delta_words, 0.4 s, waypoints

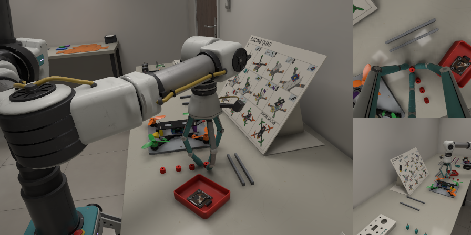R 50 415 588, 0 100 0, -73 0 -68, 20, tips 0 -16 199, 14 8 199, -14 8 199. Base. Camera 428, -3 42 91, 100 8 0

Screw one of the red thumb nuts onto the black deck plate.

R close 20t500506500i494496500m506497500 B500500500
